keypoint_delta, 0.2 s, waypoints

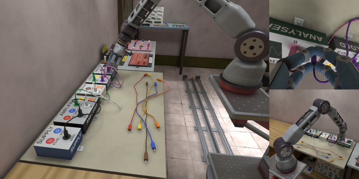R -140 423 1037, -44 89 -11, 23 0 -97, 0, tips 18 -3 145, 18 6 146, -18 7 146, -18 -9 147. Base. Camera 514, 1 49 87, 100 -2 0

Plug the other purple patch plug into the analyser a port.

R499507499501502504503502496t500531477i500456463m500455462r500547460 B500500500
